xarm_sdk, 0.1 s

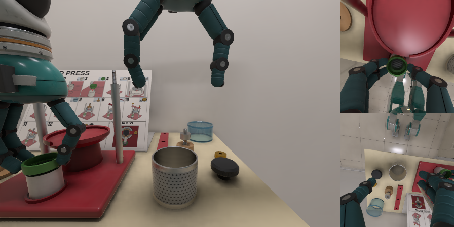R 369 8 203, 0 -1 -100, -26 97 -1, 92, tips 0 -55 145, 12 54 147, -12 54 146. L 361 224 80, 1 1 -100, 26 -97 -1, 38, tips 0 29 145, 12 -27 146, -12 -27 146. Base. Head 4 9. Camera 185 7 182, 98 8 -16, 8 -100 0
right.set_servo_cartesian([368.9, 8.2, 203.5, -179.4, -0.4, -165.0])
right.set_gripper_position(623)
right.move_thumb(0.0, -55.5, 145.2)
right.move_index(11.5, 53.8, 146.8)
right.move_middle(-11.5, 54.2, 146.5)
left.set_servo_cartesian([361.3, 223.8, 80.5, -179.7, -0.7, 15.1])
left.set_gripper_position(259)
left.move_thumb(0.0, 28.7, 145.2)
left.move_index(11.5, -27.0, 146.3)
left.move_middle(-11.5, -26.5, 146.2)
base.move(0.0, 0.0, 0.0)
head.move(4.4, 9.4)

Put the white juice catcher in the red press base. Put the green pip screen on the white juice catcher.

right.set_servo_cartesian([369.0, 8.2, 203.5, -179.4, -0.4, -165.0])
right.set_gripper_position(626)
right.move_thumb(0.0, -55.7, 145.2)
right.move_index(11.5, 54.2, 146.7)
right.move_middle(-11.5, 54.6, 146.4)
left.set_servo_cartesian([361.3, 223.8, 75.7, -179.7, -0.8, 15.1])
left.set_gripper_position(160)
left.move_thumb(0.0, 18.0, 142.6)
left.move_index(11.5, -18.2, 144.4)
left.move_middle(-11.5, -18.6, 144.5)
base.move(-0.1, 0.1, 0.0)
